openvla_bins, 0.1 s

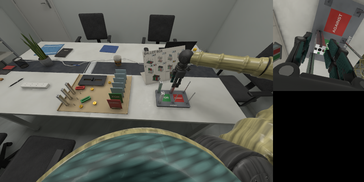R 305 -63 784, 0 64 77, -4 77 -64, 42. Base. Head -15 51. Camera 710, 0 -63 -78

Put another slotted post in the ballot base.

128 117 114 128 128 128 97 128 128 128 128 128
